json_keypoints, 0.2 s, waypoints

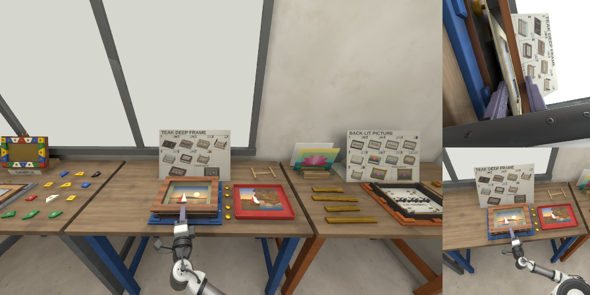R 693 167 47, 98 18 2, -2 1 100, 29. Base. Camera 261 1 628, 86 1 -51, 1 -100 0
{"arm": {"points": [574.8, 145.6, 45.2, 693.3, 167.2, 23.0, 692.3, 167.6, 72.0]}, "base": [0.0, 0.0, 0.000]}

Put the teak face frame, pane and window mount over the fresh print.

{"arm": {"points": [574.9, 145.7, 38.5, 693.6, 167.2, 24.9, 692.1, 167.5, 61.6]}, "base": [0.1, -0.2, 0.000]}
